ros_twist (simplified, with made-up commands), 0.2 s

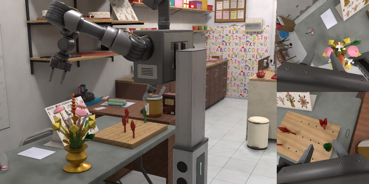R 524 -524 239, 45 28 -85, 56 -83 3, 64. L 534 341 498, 29 17 -94, -57 -76 -31, 51. Base. Camera -834 1551 769, 55 -81 -19, -83 -56 -2

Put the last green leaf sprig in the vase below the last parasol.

right_twist: {linear: {x: 0.016, y: -0.045, z: -0.104}, angular: {x: 0.19, y: -0.10, z: -0.12}}
right_gripper: {position: 0.064}
left_twist: {linear: {x: 0.000, y: 0.000, z: 0.000}, angular: {x: 0.00, y: 0.00, z: 0.00}}
left_gripper: {position: 0.051}
cmd_vel: {linear: {x: 0.000, y: 0.000}, angular: {z: 0.00}}
